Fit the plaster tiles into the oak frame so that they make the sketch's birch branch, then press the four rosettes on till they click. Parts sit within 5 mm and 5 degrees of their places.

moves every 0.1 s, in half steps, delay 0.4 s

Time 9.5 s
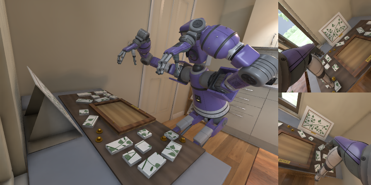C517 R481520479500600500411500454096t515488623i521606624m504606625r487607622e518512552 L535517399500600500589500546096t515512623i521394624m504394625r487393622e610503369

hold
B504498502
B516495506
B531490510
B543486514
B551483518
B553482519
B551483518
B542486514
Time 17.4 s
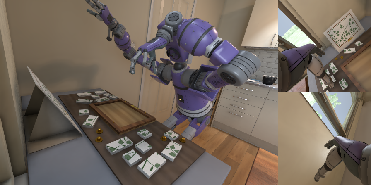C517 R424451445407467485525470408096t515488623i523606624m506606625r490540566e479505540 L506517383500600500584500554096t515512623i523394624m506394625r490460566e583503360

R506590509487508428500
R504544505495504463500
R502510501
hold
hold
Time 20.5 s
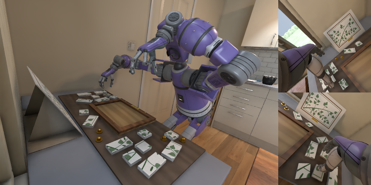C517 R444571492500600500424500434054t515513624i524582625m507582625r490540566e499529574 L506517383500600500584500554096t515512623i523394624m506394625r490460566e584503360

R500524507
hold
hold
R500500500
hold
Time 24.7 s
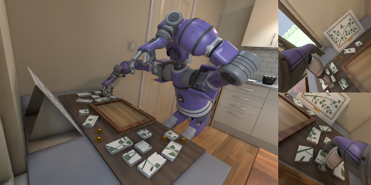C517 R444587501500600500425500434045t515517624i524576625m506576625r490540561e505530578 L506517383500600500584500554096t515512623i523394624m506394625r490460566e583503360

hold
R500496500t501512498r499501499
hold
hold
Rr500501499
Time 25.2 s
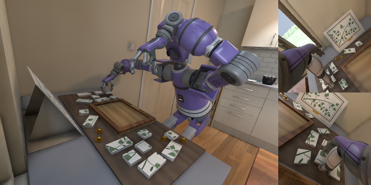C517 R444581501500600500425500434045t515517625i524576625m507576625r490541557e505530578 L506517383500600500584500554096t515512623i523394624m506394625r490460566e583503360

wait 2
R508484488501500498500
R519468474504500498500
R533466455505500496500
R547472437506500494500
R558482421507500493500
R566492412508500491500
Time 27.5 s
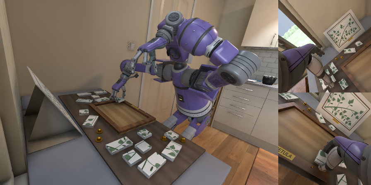C517 R474581462512598512426517435045t515517624i524576625m507576625r490543556e478533548 L506517383500600500584500554096t515512623i523394624m506394625r490460566e584503360

hold
hold
hold
hold
R500502504
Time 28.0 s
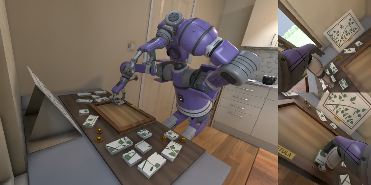C517 R473585462512598512426517435045t515517624i524576625m507576625r490543556e479535548 L506517383500600500584500554096t515512623i523394624m506394625r490460566e584503360

R500502507t502512498
R500502507
R500504504t501509499i499496500m500496499
R501502503t500503500i500498500m500499500
Rt499499500i501500500m500501500
Rt499498500i500501500m500501500
Rt499498500i500502500m500502500
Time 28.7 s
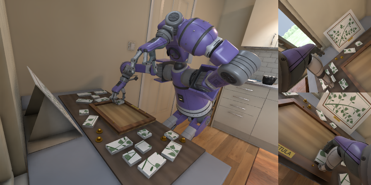C517 R473585464512598512426517436045t517517624i524577625m507576625r490543556e479535549 L506517383500600500584500554096t515512623i523394624m506394625r490460566e584503360

Rt499498500i500502500m500502500
Rt499497500i500502500m500502500
Ri500501500
Rt499497500
R502502504
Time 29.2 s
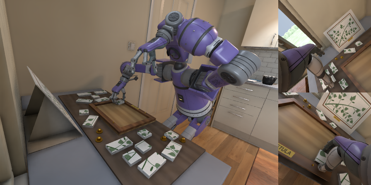C517 R473585464512598512426517436049t516515624i524579625m507579626r490543556e479535550 L506517383500600500584500554096t515512623i523394624m506394625r490460566e584503360

R506500506
R505496503t500499500
R500490500
R498476499t500501500
R496462500498498499500t500498500i500503500m500503500r500499502
R479460503497496501500t500493500i500509500m500509500r500499505
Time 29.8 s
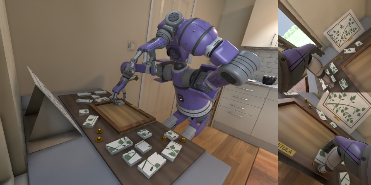C517 R474585465512598512426517435054t515511624i524580625m507581626r490543556e480535550 L506517383500600500584500554096t515512623i523394624m506394625r490460566e584503360

R459464509496492502500t500487500i500514500m500514500r500497506
R428472516491486506500t500484500i499516500m500516500r500498506
R405482522487482509500t500484499i499513500m500516500r500499505
R398500525488482511500
R407518524488482511500i500504499r500500502e517502525
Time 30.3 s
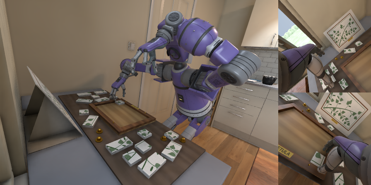C517 R471577465511599511427516434065t515507624i524587626m507587626r490542559e480532551 L506517383500600500584500554096t515512623i523394624m506394625r490460566e584503360

R427536518492486509500
R448544514494490506500i500502499
R471538508495494504500
R486526503
hold
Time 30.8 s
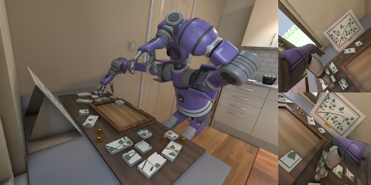C517 R447577470503600503438504422096t515489623i523602625m507605626r490540565e485532559 L506517383500600500584500554096t515512623i523394624m506394625r490460566e584503360

R500504500
hold
hold
hold
R499508502
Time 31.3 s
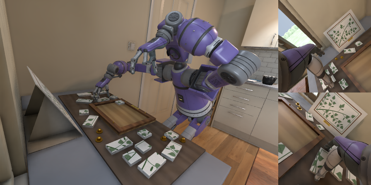C517 R441584472500600500440500420096t515489623i523601626m507605626r490540566e485534560 L506517383500600500584500554096t515512623i523394624m506394625r490460566e584503360

R499518502
R499520502
R498516499
R500512500i501504499
R500508500i501505499
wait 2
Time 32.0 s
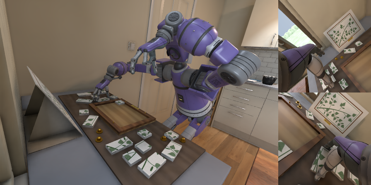C517 R441587472500600500440500420096t515489623i523602626m507605626r490540566e486535560 L506517383500600500584500554096t515512623i523394624m506394625r490460566e584503360

Rt500502501i500494501m500498500
Rt500507501i500488501m500493499
Rt500512501i500492501m500489500
Rt500501501i499499501m500489500
Rt500508503i499496501m500501500
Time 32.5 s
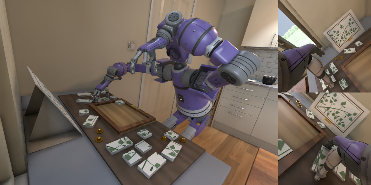C517 R441589472500600500440500420096t515488623i524606624m507605626r490540566e486535560 L506517383500600500584500554096t515512623i523394624m506394625r490460566e584503360

Rt500512504i499493501m499499500r500501498
Rt500517504i500492501m500498500r500500497
R500494500m500496500
R500486500m500496501r500500497
R500478500t500513504i499491502m500495501r500500497
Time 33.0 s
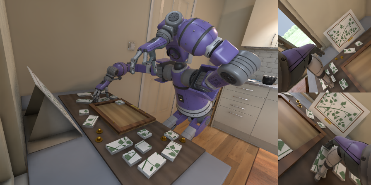C517 R441588472500600500440500420096t515488623i524600625m507601625r490540566e485535560 L506517383500600500584500554096t515512623i523394624m506394625r490460566e584503360

R500472500
R500476500t500506501m500497500r500501497
R500480500t500503500i500498500m500498500r500501497
hold
Rt500491498i501501499m500497500r500499508
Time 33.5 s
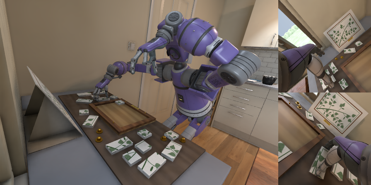C517 R441585472500600500440500420079t515502626i524595626m507597626r490540561e486535560 L506517383500600500584500554096t515512623i523394624m506394625r490460566e584503360

R500500500t500492498i501500499m500496500
Rt500494498i500500499m500497499
Rt500500499
Rt500502499
R500498500500498500500t500506500i500496500m500496500 L499504497t500496501i500507501m500504500
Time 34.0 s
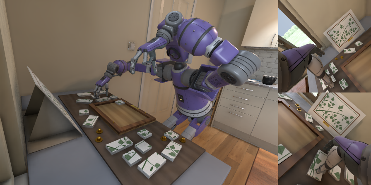C517 R441582472500600500440500420076t515502626i524592626m506594626r490540562e486534560 L506517383500600500584500554096t515512623i523394624m506394625r490460566e584503360

R500492500500490500500t500511500i500495500m500495500 L499516490t500491501i500513501m500509500
R500486500500478500500t500505500i500495500m500495500 L498532480500498500500t500489501i501514501m500512500
R502480501500464500500t500504500i500495500m500495500 L497554467500496500500t500487500i501511500m500512500
R502476501500450500500t500503500i500496500m500496500 L496574455500494500500t500488500i500511500m500512500
R502478501500438500500t500504500i500498500m500498500r500500499 L495590445500494500500t500489500i500504500m500511500
